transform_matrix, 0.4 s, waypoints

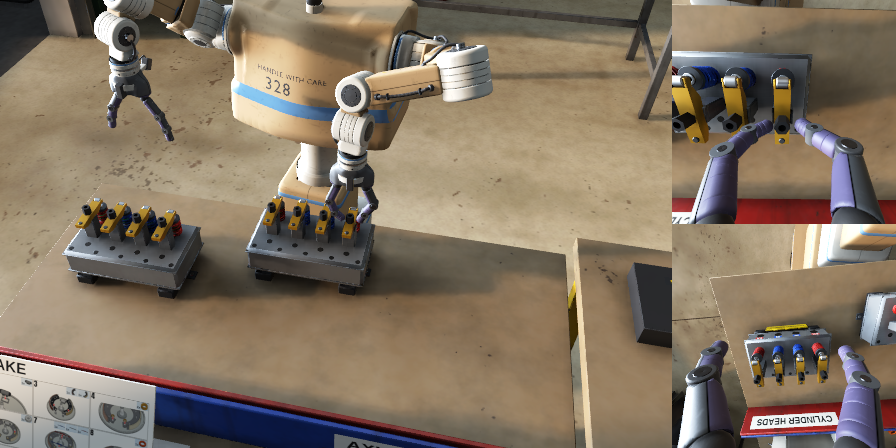R 324 -306 299, 0 0 -100, 0 100 0, 126, tips 0 -74 146, 0 74 147. L 315 193 181, 0 0 -100, -19 98 0, 25, tips 0 21 146, 0 -21 147. Base. Camera 1322 510 1142, -69 -24 -68, -34 94 1
right matrix: -1.000 0.000 -0.002 0.324 0.000 1.000 0.000 -0.306 0.002 0.000 -1.000 0.299; gripper: 0.126; thumb: 0.000 -0.074 0.146; index: 0.000 0.074 0.147
left matrix: -0.983 -0.186 -0.001 0.315 -0.186 0.983 0.002 0.193 0.000 0.002 -1.000 0.181; gripper: 0.025; thumb: 0.000 0.021 0.146; index: 0.000 -0.021 0.147
base: 0.000 0.000 0.000

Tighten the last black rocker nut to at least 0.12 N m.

right matrix: -1.000 0.000 -0.002 0.324 0.000 1.000 -0.001 -0.306 0.002 -0.001 -1.000 0.299
left matrix: -0.782 -0.624 0.003 0.315 -0.624 0.782 -0.004 0.193 0.000 -0.005 -1.000 0.181; thumb: 0.000 0.022 0.145; index: 0.000 -0.020 0.147
